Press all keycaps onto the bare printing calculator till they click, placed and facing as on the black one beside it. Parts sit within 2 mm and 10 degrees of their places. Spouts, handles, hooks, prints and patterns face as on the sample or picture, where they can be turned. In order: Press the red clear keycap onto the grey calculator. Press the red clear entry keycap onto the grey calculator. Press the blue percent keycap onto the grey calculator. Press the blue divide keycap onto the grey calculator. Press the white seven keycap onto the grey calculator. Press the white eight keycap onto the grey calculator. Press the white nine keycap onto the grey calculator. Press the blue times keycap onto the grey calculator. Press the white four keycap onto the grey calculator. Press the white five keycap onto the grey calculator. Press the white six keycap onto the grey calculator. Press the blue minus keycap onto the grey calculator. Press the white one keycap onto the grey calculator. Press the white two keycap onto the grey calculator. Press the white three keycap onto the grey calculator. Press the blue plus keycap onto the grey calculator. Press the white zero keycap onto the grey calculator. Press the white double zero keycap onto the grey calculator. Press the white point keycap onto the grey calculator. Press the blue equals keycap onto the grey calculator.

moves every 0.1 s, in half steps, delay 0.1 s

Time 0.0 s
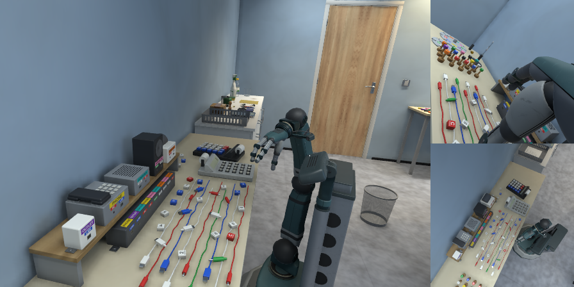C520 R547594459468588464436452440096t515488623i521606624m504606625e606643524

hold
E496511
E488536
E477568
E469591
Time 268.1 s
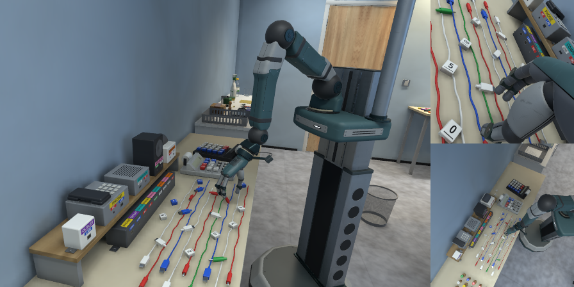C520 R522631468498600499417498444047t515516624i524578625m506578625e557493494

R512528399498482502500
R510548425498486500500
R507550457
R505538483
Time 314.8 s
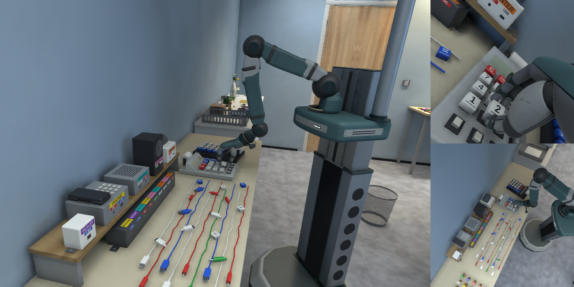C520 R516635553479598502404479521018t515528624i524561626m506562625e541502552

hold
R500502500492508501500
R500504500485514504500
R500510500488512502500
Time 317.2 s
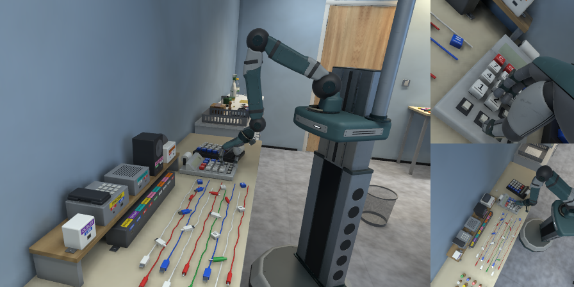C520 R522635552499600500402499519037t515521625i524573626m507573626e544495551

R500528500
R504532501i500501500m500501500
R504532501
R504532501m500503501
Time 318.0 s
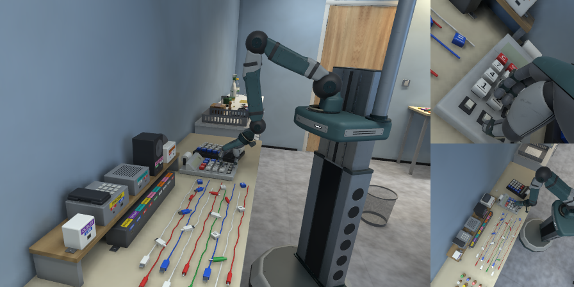C520 R522636551497600500402497519036t515521625i523572625m506572625e543496551

R502486502
R500486500i500499500m500501500
Rm500498499
hold
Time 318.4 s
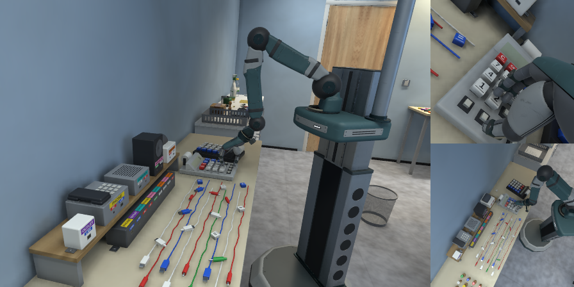C520 R522634551500600500402500519038t515521625i524574626m506575626e545493551

Ri500499499
R500498500t500495500i500505500m500505500
R498488489500496500500i500506500
R496480473502490500500t500495500
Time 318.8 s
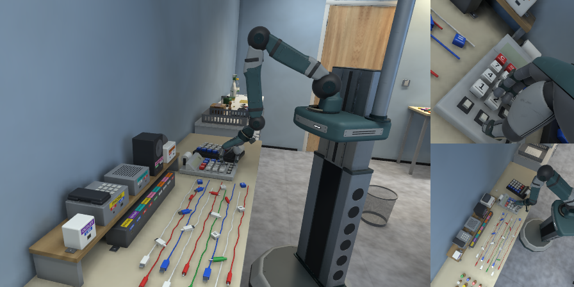C520 R522633551500600500402500518044t515518625i524576626m506577626e545492550

R492484438502478502500
R485494404502468502500
R482502384502462502500
R483508378502462502500
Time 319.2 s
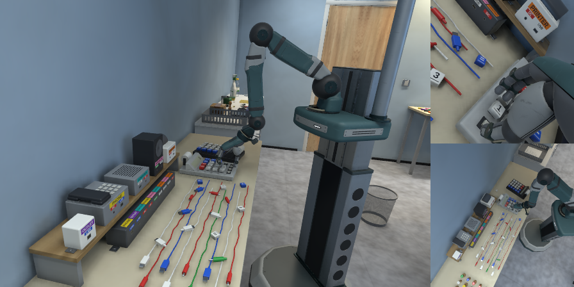C520 R519631533499600502400499497048t515515625i524578626m506578626e545491537

R487528393501466504500
R489548415501474504500
R494550448500486502500
R498540477
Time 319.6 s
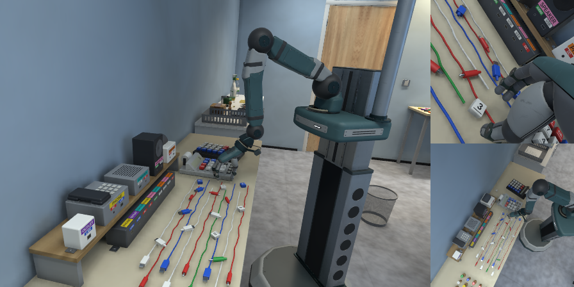C520 R517639516496600503402497478048t515515625i524578626m506578626e542499524

R501522494
hold
R500500498
hold
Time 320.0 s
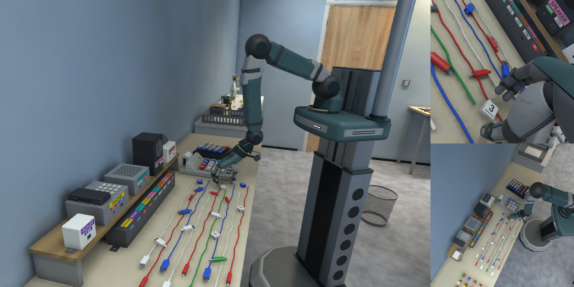C520 R517642515496600503403497478048t515515625i524578626m506578626e541502523

R500502500t500507500i500494500m500494500
R498508500
R494516497i500493500m500494500
R494520497t500505500i500493500m500494500
R498518500t500504500i500493500m500494500
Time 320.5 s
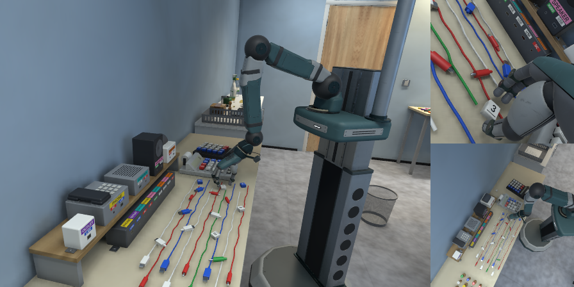C520 R516644515496600502403497478035t515522625i524572626m506572626e539505523

R498512500t500504500i500493500m500494500
R498504500t500505500i500493500m500494500
R498500500t500505500i500493500m500494500
Rt500505500i500493500m500494500
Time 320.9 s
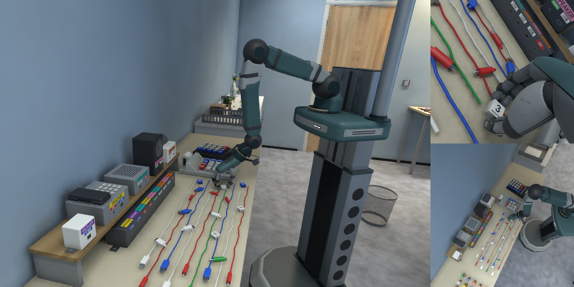C520 R516646515496600502403497478022t515527625i524563626m506565626e539506523

Rt500500499i499498499m500494499
Rt501505499i499496499m500498499
Rt501510497i499496498m500498498
Rt501513497i499495498m500498498
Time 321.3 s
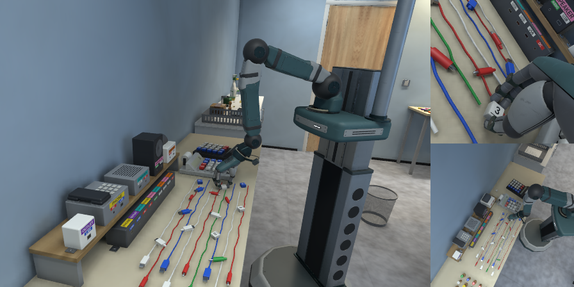C520 R516646515496600502403497478020t515526625i524561626m506561626e539506523

R500498500m500497498
R499482504i499494498m500495498
R500462512500502502500
R501438543499510504500
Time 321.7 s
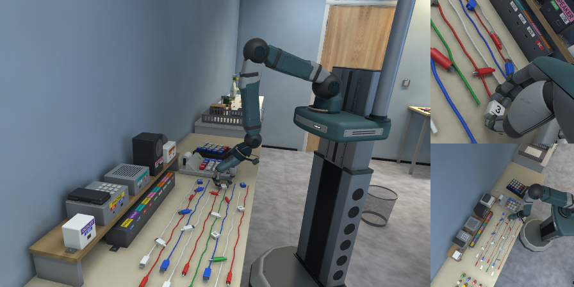C520 R515643516496600503402496478019t515528624i524561626m507562625e540502524

R504426576499520508500
R508446605498528512500
R509478619500534512500
R508496627502534512500
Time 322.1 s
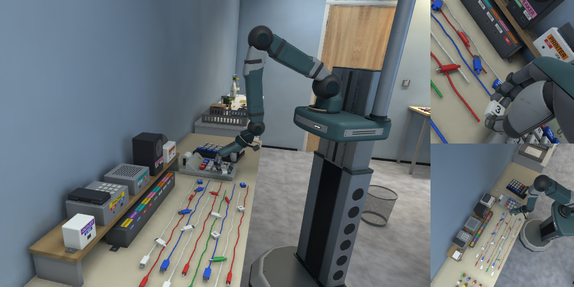C520 R517631532489599503401490494019t515528624i524561626m507562625e543494538

R508500625502534512500
R509502609502530512500
R507504584502524511500
R504514551
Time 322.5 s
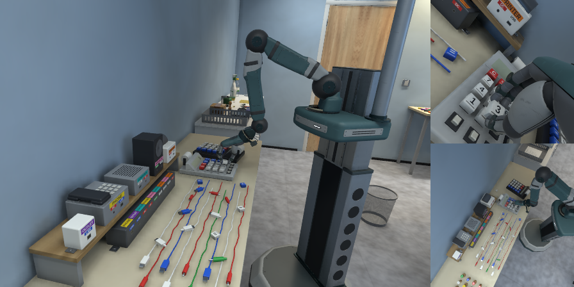C520 R518631556482598507403481517019t515528624i524561626m507562625e543498555

R502522523
R501516508502502500500
hold
hold
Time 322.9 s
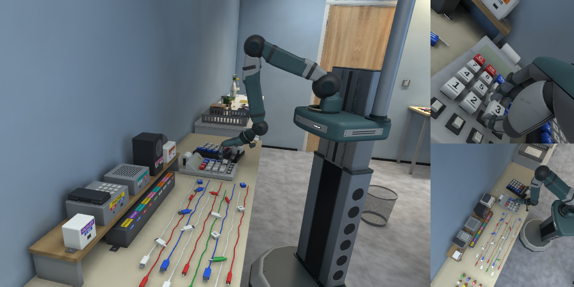C520 R518634560481598509404479521019t515528624i524561626m507562625e542501557

hold
R502502502489510502500
R502506502481520505500
R502512502485516504500
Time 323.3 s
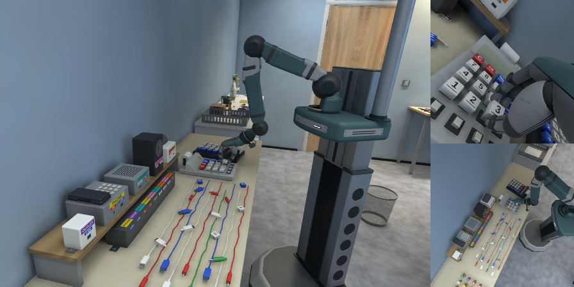C520 R518634560480598505406479527019t515528624i524561626m507562625e542502558

R502516500
R500512500
R500508500
hold
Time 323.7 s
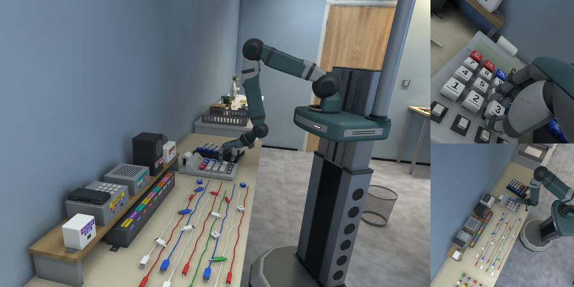C520 R518637560479598501407480532019t515528624i524561626m507562625e541505559

hold
hold
R500500500500500502500t501505499i500497499m500498499
R500500500501500504500t499500500i500499500m500499500
R502500500501500506500t500498500i500502500m500502500
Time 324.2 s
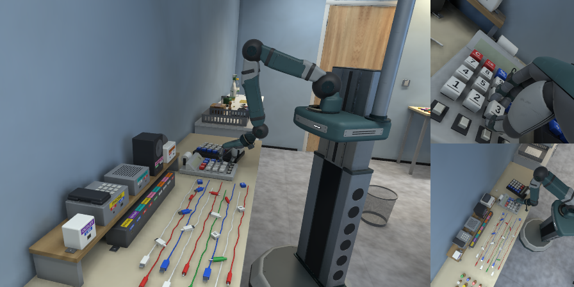C520 R518637560478598502408479532019t515527624i524561626m507562625e541506559

R502500498501500506500t500496500i500505500m500504500
R502496500t501492500i500512500m500510500
R502494500500500500500
R506490499500498490500t500495500i499507500
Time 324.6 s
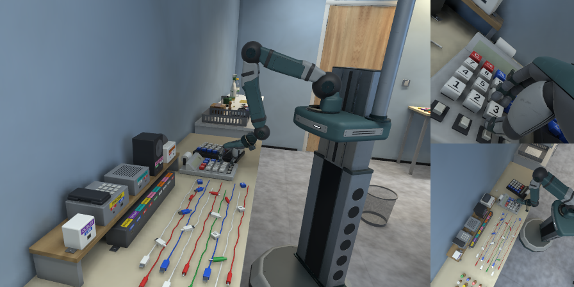C520 R518637560475597502408476532031t515523624i525569626m507569625e540507559

R513488496499496480500t500497500i499502500
R519488493499492469500
R521490493497492465500t500501500
R515500496498494475500t500502500
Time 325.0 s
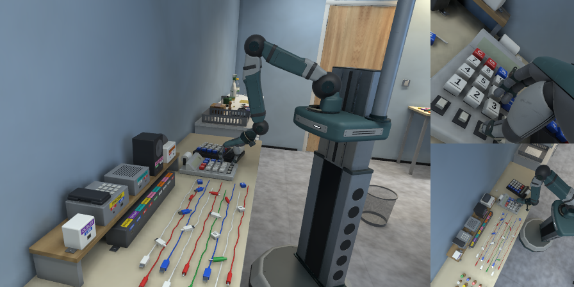C520 R522635559491600501404492528039t515519624i524573626m507572625e545496557

R506510499498498488500
R500522500
R500528500
R504532499500498498500
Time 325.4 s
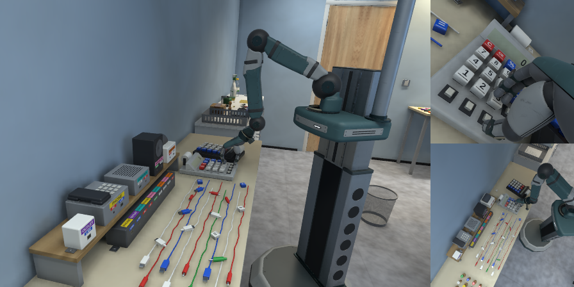C520 R523636559499600500404499527035t515521624i523571625m507571625e545496557

R504532499m499502501
Ri501502501
R508528501
R508516501m500503502
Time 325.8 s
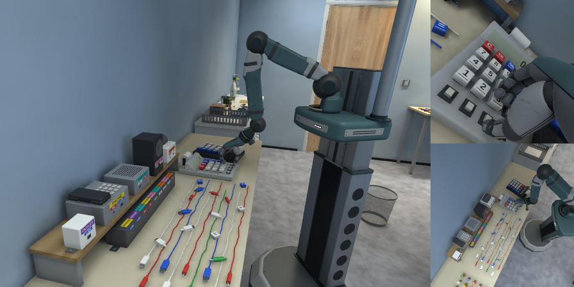C520 R523636559496600501404496526035t515521624i523571624m506571624e544497557

R508500501i501502502m500503502
R506492503m500503502
R504486503i501500501
R502486502i500499500m500499500
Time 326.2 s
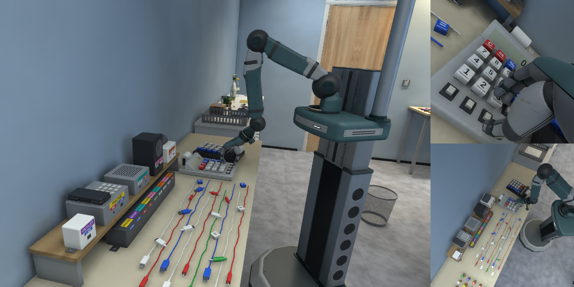C520 R524635559500600500403499526038t515521624i524574626m506574626e546494557

Ri500499499
Rm500498499
hold
R500498498t500494500i500506500m500505499
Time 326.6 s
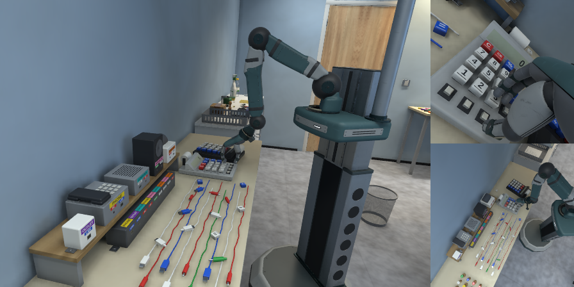C520 R524634559500600500403500526036t515521624i524572625m506573626e546493557

R504488486500496500500m500506500
R513480472502490500500
R526484437504478501500
R540494405506464501500
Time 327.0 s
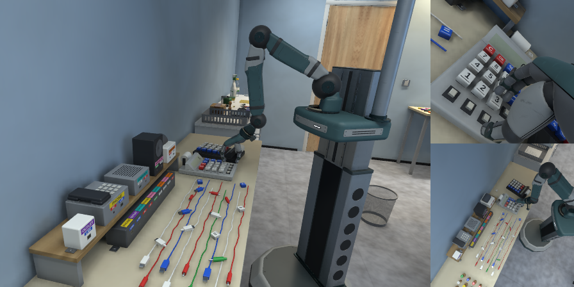C520 R526631555500600501402500521047t515516624i524578625m506578625e547491552

R547500386508454501500
R549506382508450503500
R545526394506456503500
R536548415504464503500
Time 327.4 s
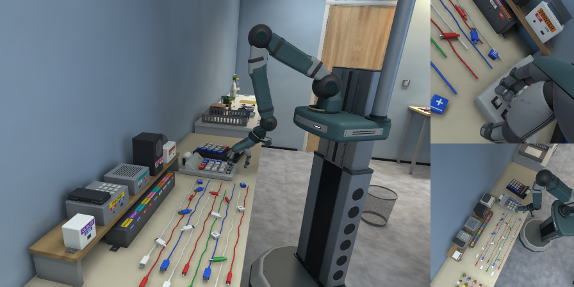C520 R536632532497600507401498488048t515515624i524578625m506578625e542496533

R521552447502478502500
R510542475500490500500
R503524492
hold
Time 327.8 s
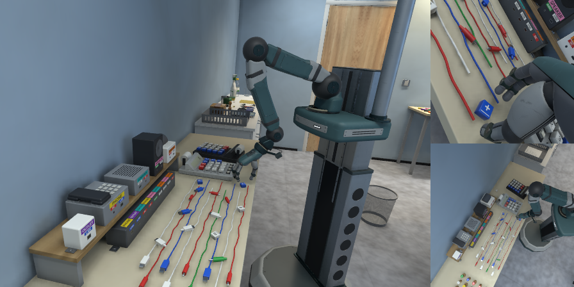C520 R539641523495600508403498474048t515515624i524578625m506578625e538507526

R500502498
hold
Rt500507500i500495500m500495500
R498508498
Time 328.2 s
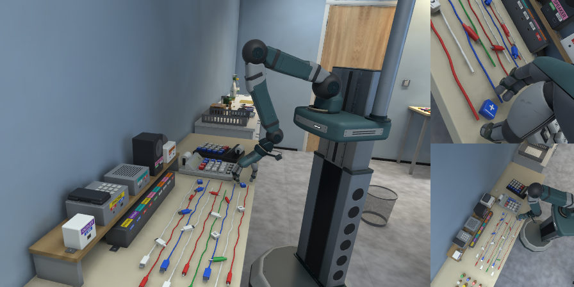C520 R539642523495600508403497474048t515515624i524578625m506578625e538507525

R494518497i500495500m500495500
R494522497t500505500i500495500m500495500
R496518499t500504500i500495500m500495500
R498512500t500504500i500495500m500495500
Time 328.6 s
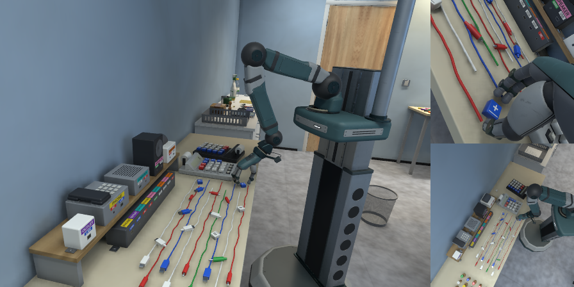C520 R539645523495600508403498474034t515523624i524571625m506572625e537511525

R498504500t500504500i500495500m500495500
R498500500t500504500i500495500m500495500
Rt500504500i500495500m500495500
Rt500505500i500495500m500495500
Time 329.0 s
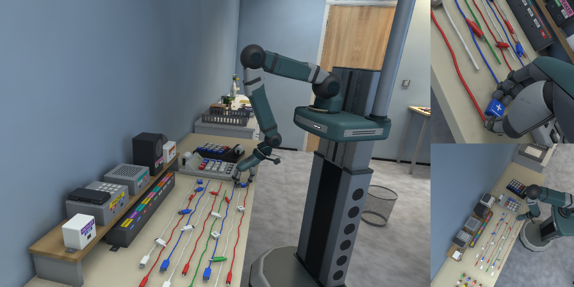C520 R538646523495600508403497474023t515527625i524565625m506565625e537511525

Rt500502500i500495500m500494500
Rt500502499i499499499m500499499
Rt500507498i499498499m500498498
R500498500t501512497i499497499m500497498
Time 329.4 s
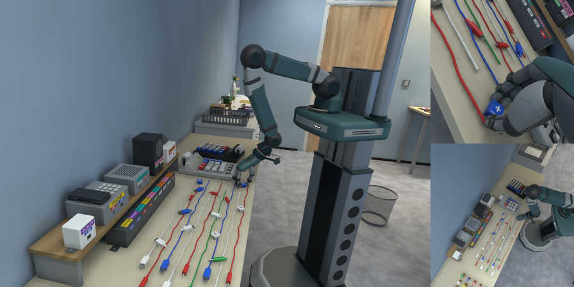C520 R538646523495600508403497474020t515527625i524563625m506563626e537511525

R497480504t501510497
R494458513500504502500i499495499m500495499
R483436544499516506500
R471426578501528508500t500508498
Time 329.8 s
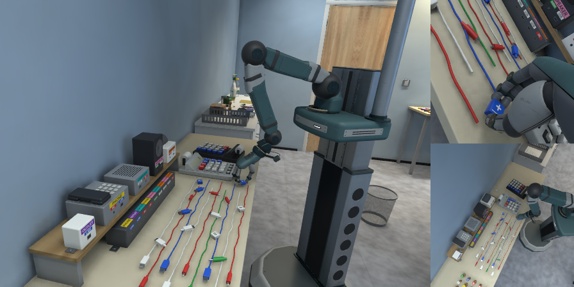C520 R537640525494600508403496477019t516530624i524563626m507563626e539503529

R461448605500534510500
R457480619502538512500
R452498624502538514500
R454500622504534515500
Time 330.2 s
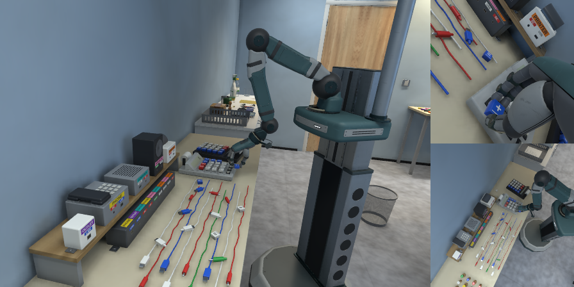C520 R528631546489599510401488502019t515529624i523563626m507563626e543496550

R462500607504528511500
R470504586505520509500
R481514554503512507500
R494522523
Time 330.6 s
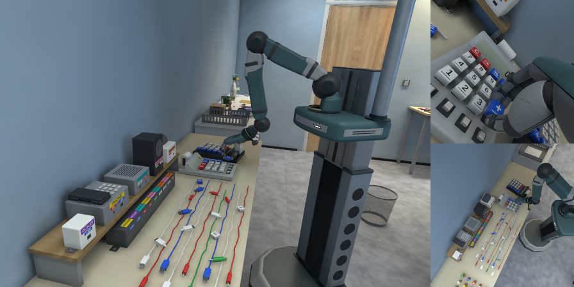C520 R520632567483597515404480520019t515529624i523563626m507563626e545499562

R499516506
R502506502
R502500502500500500500
hold
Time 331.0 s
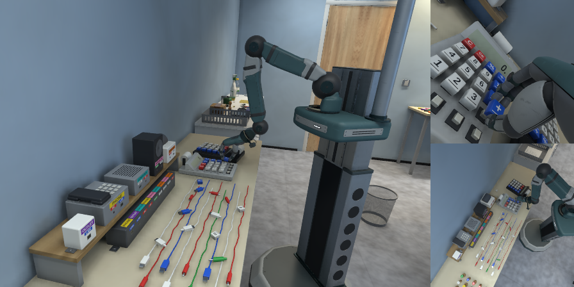C520 R520634568483597515404480521019t515529624i523563626m507563626e544501563

R500500500
R498502498498502502500
R496506497496504501500
R498512498
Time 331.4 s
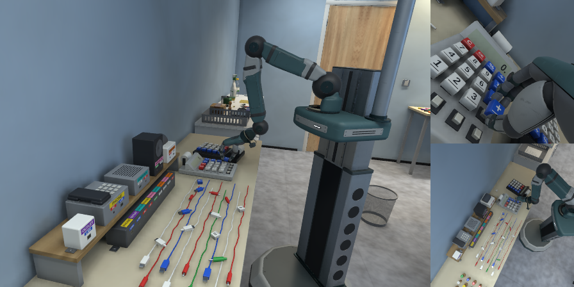C520 R520635568482597514405480523019t515529624i523563626m507563626e544502563

R500516498498502500500
R500512500
R500508500
hold
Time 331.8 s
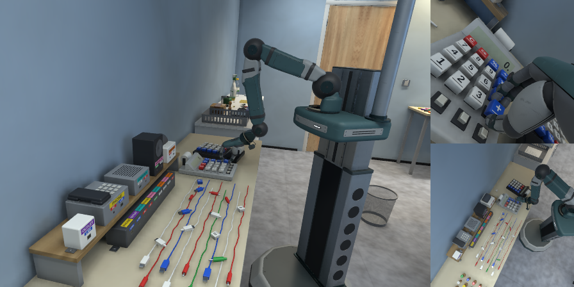C520 R520637568483598513405480523019t515529624i523563626m507563626e543504563

hold
hold
R500500500502500502500t500504499i500498499m500498499
R500500500501500504500t500501500i500499500m500499500
R502500498501500504500t500498500i500502500m500502500
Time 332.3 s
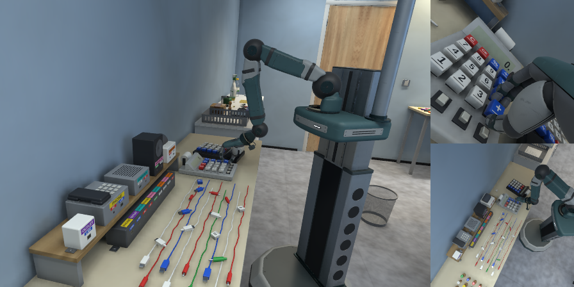C520 R520638568482597513405479523019t515529624i524563625m507563626e542506563

R502498498501500504500t500496500i500505500m500504500
R500496500501500504500t500492500i500510500m500510500
R500492500500500500500m500509500
R506490499493504493500t500495500m500505499
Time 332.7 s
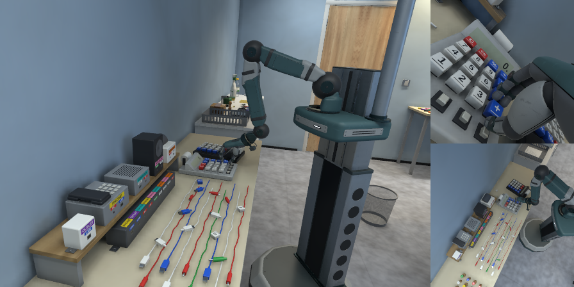C520 R520637568479597514406476523030t515524624i523568625m507570626e542506563

R512488498488506484500
R519488497482510475500i500500499
R521490495480512471500t500500501
R515498496485510479500t500501500i500499500
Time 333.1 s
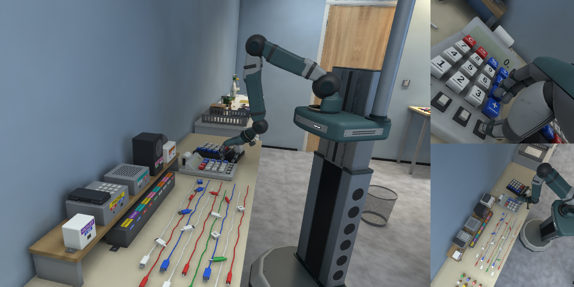C520 R523635567493600505405492530037t515520624i524573625m507572625e547496562

R506510499493504491500
R502522500499502496500
R500528500
R502530500m500501501
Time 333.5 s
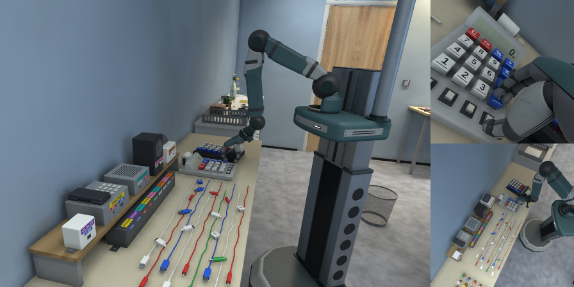C520 R525636566499600500406499533035t515521624i524571625m507571624e546496563

R504532501499500496500i500502501
Rm500502502
R508528501i501504502
R508514501i501505502m500504503
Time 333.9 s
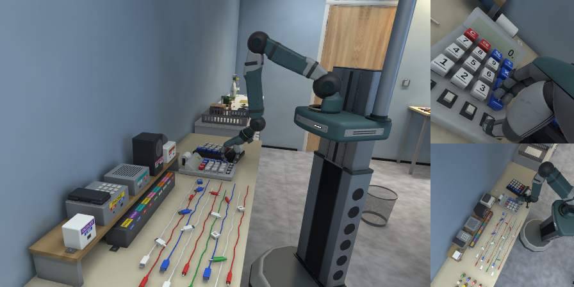C520 R524637566497600501406496534033t515522624i523570624m506570624e546497563

R508500501
R504492501i501504502
R502486502
R502486502i500499500
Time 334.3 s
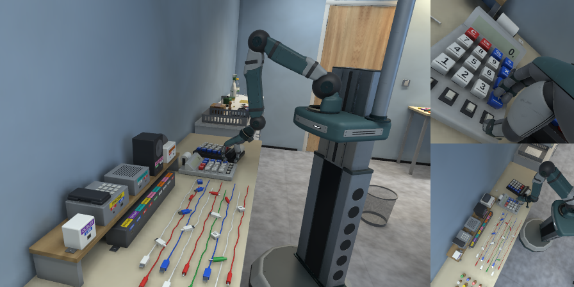C520 R525635566499600500406499534038t515521624i524575626m507574627e548494562

Ri499497499m500499499
Rm500498499
R498500500
hold
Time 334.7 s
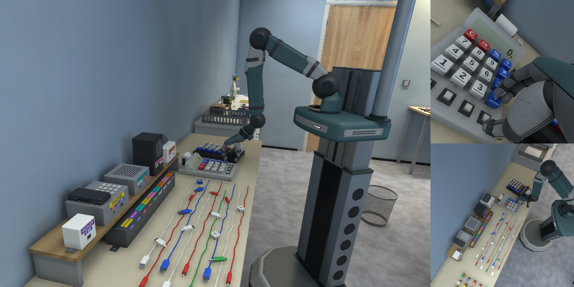C520 R525634566500600500406500534036t515521624i524572626m507573626e548493562

hold
R500488488500496500500t500494501i500506500m500506500
R503480470500492500500
R507484434498484502500t500495500
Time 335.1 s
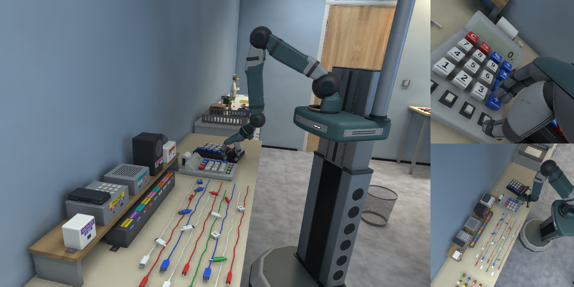C520 R525632564500600500405500531044t515518625i524576626m507577626e549491560

R510494400498476502500
R509500380498470502500
R510502374496466501500
R513500368496466501500
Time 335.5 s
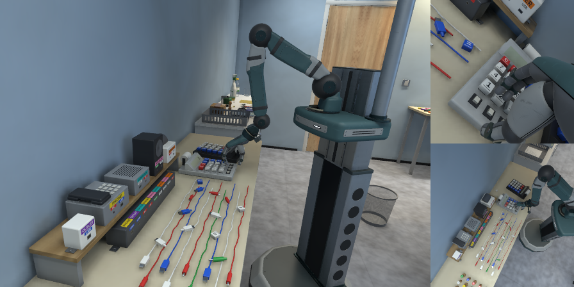C520 R527631541499600498401499511047t515516624i524578626m507578626e545491543

R513500366496464501500
R511500366496464501500
R509500366494464501500
R511500366494466501500
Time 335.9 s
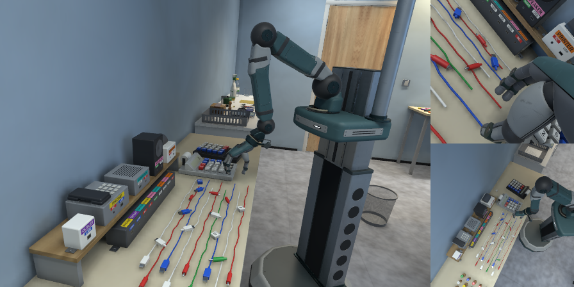C520 R530631514499600496401499484048t515516624i524578626m507578626e546491522

R513500366494466501500
R513502366494468499500
R511506368494470499500
R510526386496476499500
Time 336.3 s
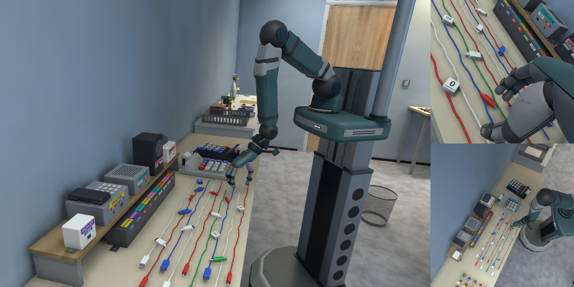C520 R532631487501600492408498462048t515516624i524578626m507578626e553492503

R510546411496482499500
R507550446498490500500
R504540476498496500500
R503522492
